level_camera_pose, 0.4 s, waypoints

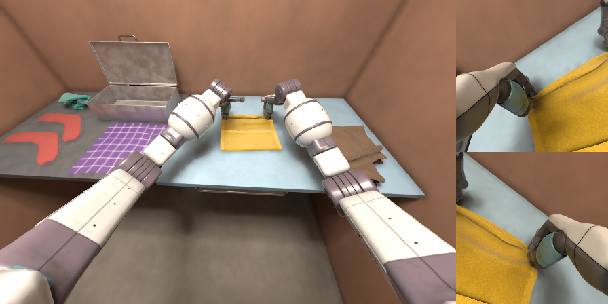R 229 536 753, 0 100 5, -4 -5 100, 0, tips 22 52 150, 28 71 154, 7 69 152. L -15 536 746, 0 100 5, 1 5 -100, 0, tips 24 -52 150, 31 -72 153, 6 -70 152. Base. Head 3 49. Camera 1406, 0 75 66, 100 0 0
R557634438500600505496495600000t500500500i500500500m500500500 L496634436500600505501505400000t500500500i500500500m500500500 B500500500 E500500

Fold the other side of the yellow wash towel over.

R558635438500600504496496600000t504529486i501475490m500491497 L496635436500600504501504400000t502473487i498523491m500510496
